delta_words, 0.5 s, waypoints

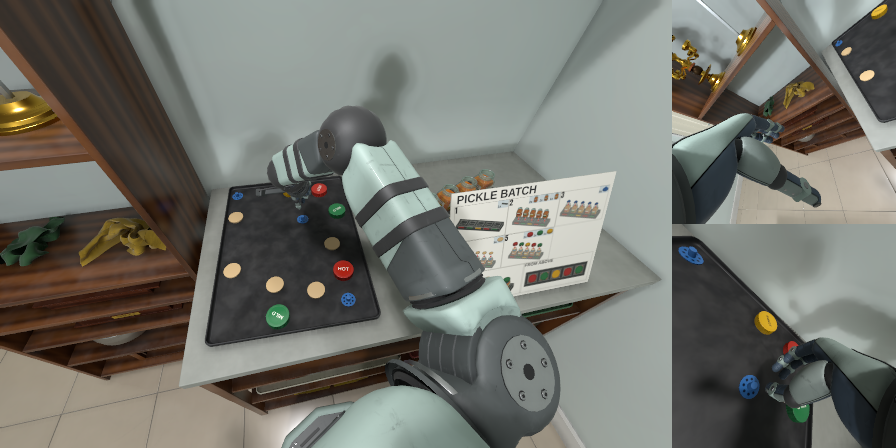R -110 559 575, 1 100 -1, 7 1 100, 14, tips 13 26 104, 20 52 105, 5 53 105, -8 34 55. L -382 318 33, 0 100 0, 62 0 -78, 81, tips 13 10 103, 18 -89 104, 3 -89 105, -11 -90 102. Base. Head -39 49. Camera 639, 0 75 66, 100 0 0

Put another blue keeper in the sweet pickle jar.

R right 1 down 56 tipaway 0 open 13t500493500i500507500m500507500r500500499 L right 0 B500500500 E500500
